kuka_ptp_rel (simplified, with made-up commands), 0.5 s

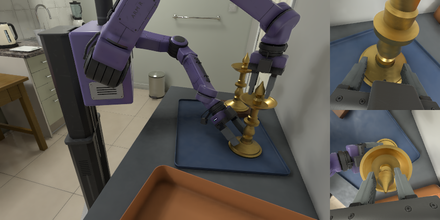R joints 152 6 4 91 13 -73 158, 537 -253 1087, 0 1 -100, 72 -69 0, 39. L joints 82 -3 69 78 21 35 -119, 523 -233 890, 50 -65 -58, -79 -61 -1, 72. Torso joints 770. Base. Camera 158 -784 1351, 11 86 -50, 99 -13 1

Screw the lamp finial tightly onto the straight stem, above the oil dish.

R: PTP_REL {A1 -1.34, A2 9.82, A3 9.05, A4 0.38, A5 -13.63, A6 -2.37, A7 -36.69}
L: PTP_REL {A1 -0.13, A2 0.02, A3 0.00, A4 0.03, A5 -0.27, A6 0.05, A7 0.11}
L: GRIP(72.0)
SET_torso({t1 1.0})
